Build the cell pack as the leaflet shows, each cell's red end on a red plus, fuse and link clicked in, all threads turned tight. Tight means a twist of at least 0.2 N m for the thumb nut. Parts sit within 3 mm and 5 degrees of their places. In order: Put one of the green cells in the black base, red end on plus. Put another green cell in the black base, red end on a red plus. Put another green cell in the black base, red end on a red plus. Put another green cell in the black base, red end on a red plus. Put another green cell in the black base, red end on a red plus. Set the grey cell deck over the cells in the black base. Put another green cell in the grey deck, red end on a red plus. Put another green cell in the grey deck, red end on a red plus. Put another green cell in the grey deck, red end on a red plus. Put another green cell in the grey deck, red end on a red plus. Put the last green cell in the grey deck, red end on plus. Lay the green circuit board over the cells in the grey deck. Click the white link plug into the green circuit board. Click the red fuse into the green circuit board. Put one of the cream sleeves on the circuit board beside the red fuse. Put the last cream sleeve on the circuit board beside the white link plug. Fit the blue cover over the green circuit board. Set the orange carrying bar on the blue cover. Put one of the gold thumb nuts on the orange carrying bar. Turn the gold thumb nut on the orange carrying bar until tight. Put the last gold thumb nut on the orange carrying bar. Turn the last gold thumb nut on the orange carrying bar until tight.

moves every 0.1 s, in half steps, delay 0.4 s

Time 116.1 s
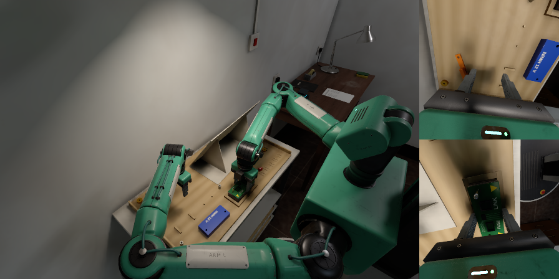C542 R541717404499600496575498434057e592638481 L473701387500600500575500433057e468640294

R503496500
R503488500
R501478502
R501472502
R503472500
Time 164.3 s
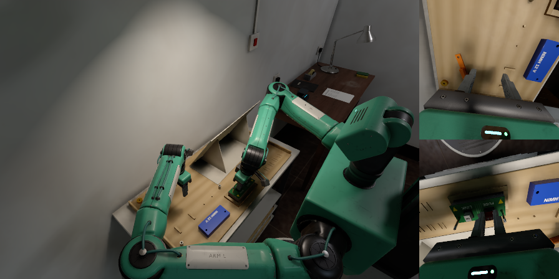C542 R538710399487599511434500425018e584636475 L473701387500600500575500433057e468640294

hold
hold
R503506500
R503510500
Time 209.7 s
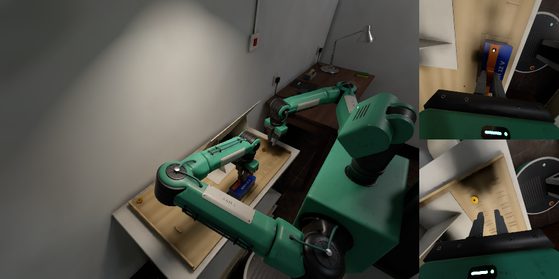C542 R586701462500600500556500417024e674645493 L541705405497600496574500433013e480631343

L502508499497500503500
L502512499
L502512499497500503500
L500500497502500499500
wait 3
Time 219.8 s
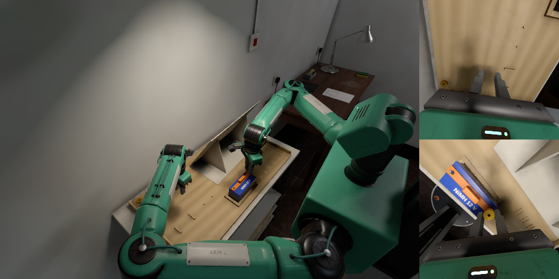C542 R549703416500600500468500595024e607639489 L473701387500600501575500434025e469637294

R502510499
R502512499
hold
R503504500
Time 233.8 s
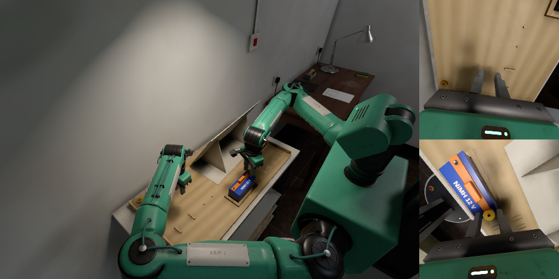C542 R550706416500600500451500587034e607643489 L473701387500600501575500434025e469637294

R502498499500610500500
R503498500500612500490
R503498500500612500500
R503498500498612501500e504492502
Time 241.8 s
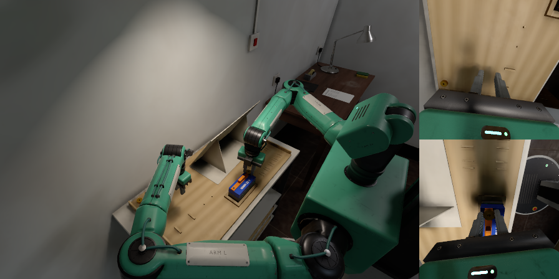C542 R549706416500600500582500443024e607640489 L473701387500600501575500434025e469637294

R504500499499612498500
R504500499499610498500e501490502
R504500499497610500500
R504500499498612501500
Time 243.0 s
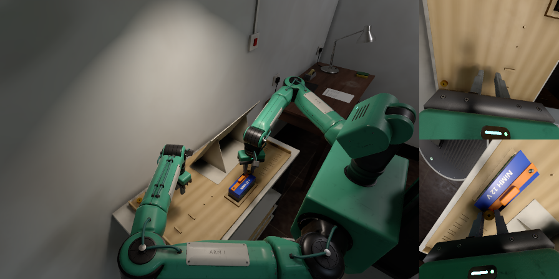C542 R550706416500600500400500490024e607635488 L473701387500600501575500434025e469637294

hold
R502498499500500500500
hold
hold
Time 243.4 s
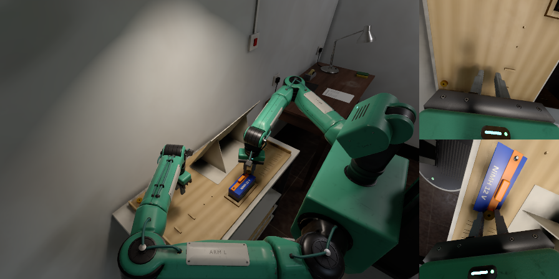C542 R550706416500600500401500513024e607634488 L473701387500600501575500434025e469637294

hold
R502498499500476500510
R502500499500450500500
R502500499500420500500
R503498500500400500500
R503498500501390502500e501506502
R503498500501390502500
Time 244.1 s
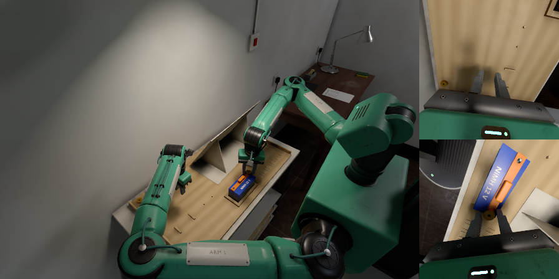C542 R550706416500600500400500502034e607635488 L473701387500600501575500434025e469637294

R502498499501388502500
R502500499500388500500e501506502
R503500500500388500500
R503498500501388502500
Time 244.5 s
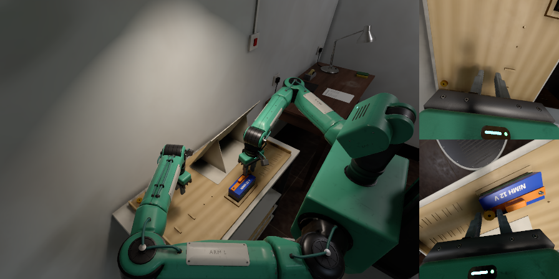C542 R550706416500600500424500435034e607636489 L473701387500600501575500434025e469637294

R502498499501390502500
R502498499500388500500e496508498
R502498499502388499500
R503500500501388502500
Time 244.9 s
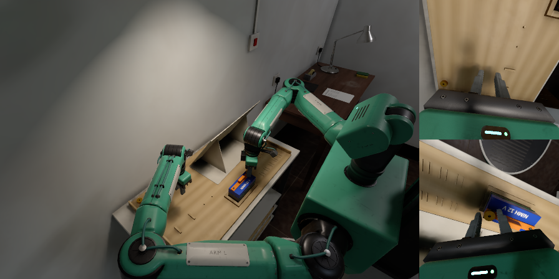C542 R550707416500600500496500400034e607638489 L473701387500600501575500434025e469637294

R503500500501388502500e500508500
R503498500500390500500
R502498499500388500500
R502500499500388500500e500504500
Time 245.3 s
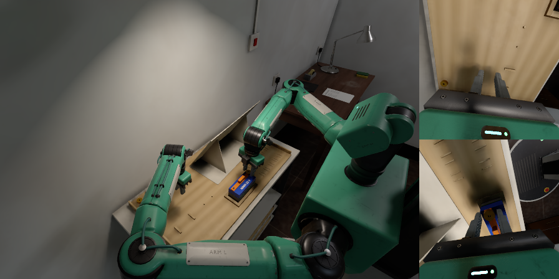C542 R550706416500600500571500429034e607639489 L473701387500600501575500434025e469637294

R502498499501388502500
R502498499501388502500
R503498500502388499500
R501500502502388499500e496504498
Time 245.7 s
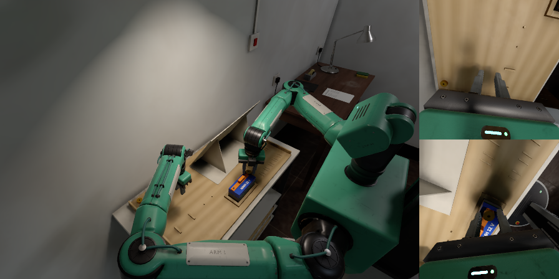C542 R550707416500600500600500503034e607641489 L473701387500600501575500434025e469637294

R500500500500388500500
R502498499501390502500
R503498500501390502500e499504498
R503498500500390500500
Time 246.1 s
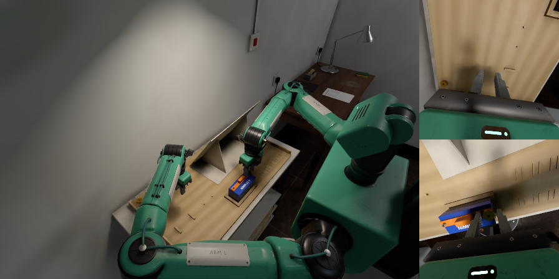C542 R550706416500600500565500576034e607642489 L473701387500600501575500434025e469637294

R502498499500410500500
R502500499501436502500
R502498499501466502500
R503498500500488500500
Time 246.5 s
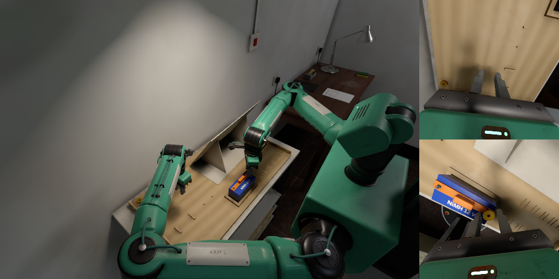C542 R550706416500600500489500599034e607642489 L473701387500600501575500434025e469637294

hold
hold
R502498499500524500484
R502498499500550500500e499494498
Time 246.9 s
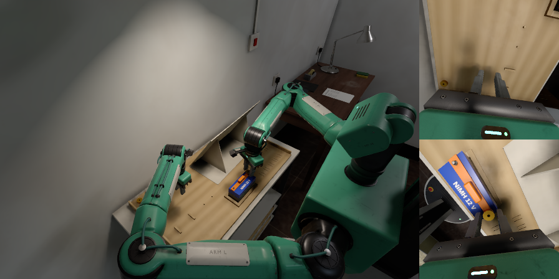C542 R550706416500600500452500588034e607643490 L473701387500600501575500434025e468637295

R502500499500578500500
R502500499500600500500
R503500500500610500500e500496500
R503500500497612500500
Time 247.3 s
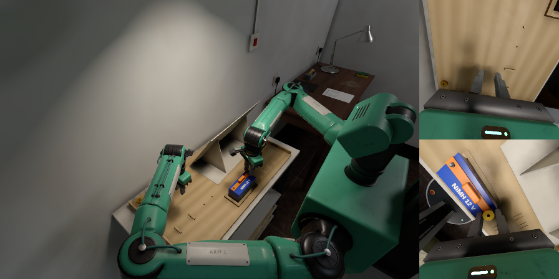C542 R550706416500600500461500592024e607643490 L473701387500600501575500434025e468637295

R503500500497612500490
R503500500500612500500e501494502
R503500500500612500500
R503500500500614500500
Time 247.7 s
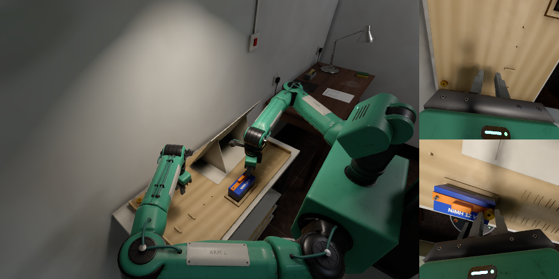C542 R550706416500600500532500595024e607642489 L473701387500600501575500434025e469637294

R504500502500614500500
R504500502498612501500e502496499
R504500502498610501500
R504500502499612498500
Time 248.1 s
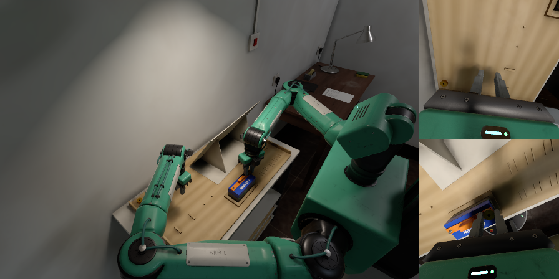C542 R550707416500600500591500541024e607641489 L473701387500600501575500434025e469637294

R506500501499612498500e499496498
R504500499500612500500
R506500501500612500500
R506500501499612498500e503492500
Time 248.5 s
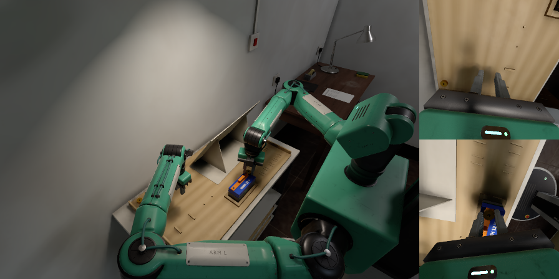C542 R549707416500600500592500461024e607640489 L473701387500600501575500434025e468637294

R506500501499612498500
R504500499499612498500
R504500499499612498500
R504500499497612500500e502492499
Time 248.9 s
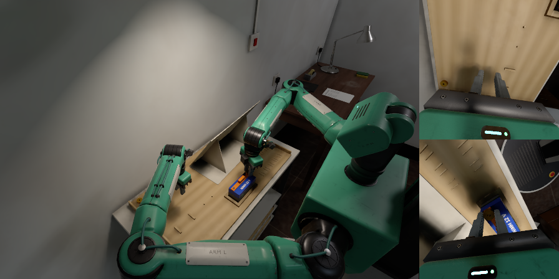C542 R549707416499600500534500406024e607639489 L473701387500600501575500434025e468637295

R504500499497612500500
R504500499497612500500
R503500497499612498500
R503500497500606500500
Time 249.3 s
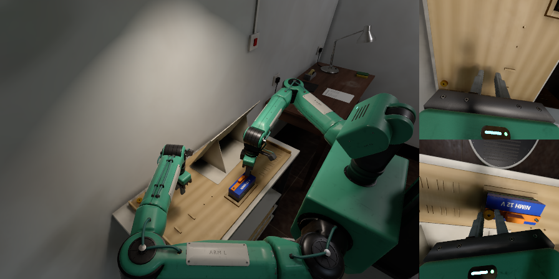C542 R549707416500600500454500411024e607638489 L473701387500600501575500434025e469637294

R502498499500468500500e503500503
hold
hold
R503498500
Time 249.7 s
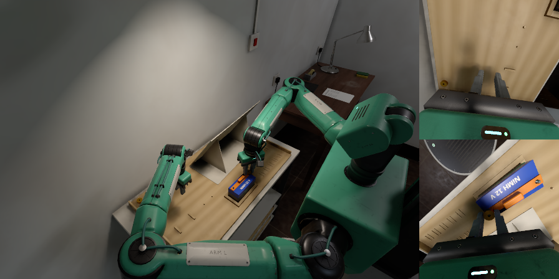C542 R549707416500600500404500472024e607636488 L473701387500600501575500434025e469637294

hold
R503498500501500502500
R503498500501506502500
R503498500500514500500
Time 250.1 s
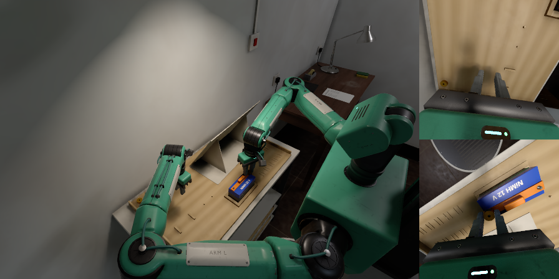C542 R549707416500600500413500451024e607636488 L473701387500600501575500434025e469637294

R502498499500516500500
R501498502500516500500
hold
hold
R503498500500504500513
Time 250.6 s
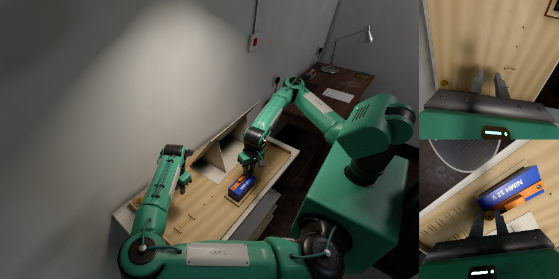C542 R549707416500600500410500456024e607636488 L473701387500600501575500434025e469637294

hold
hold
hold
hold
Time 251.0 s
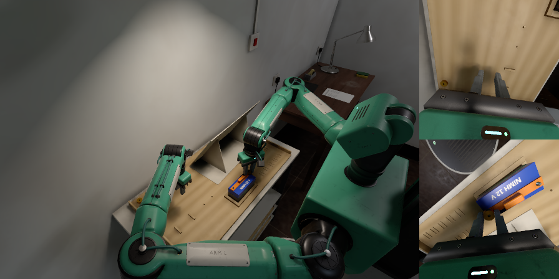C542 R549707416500600500408500460024e607636488 L473701387500600501575500434025e469637294

hold
R505480503501492502500 L486492502501490502508
R512462514501482502500 L467488504501476502500
R528452537500466500500 L445494506503458503500
R546456558500450500500 L431504508507440505500
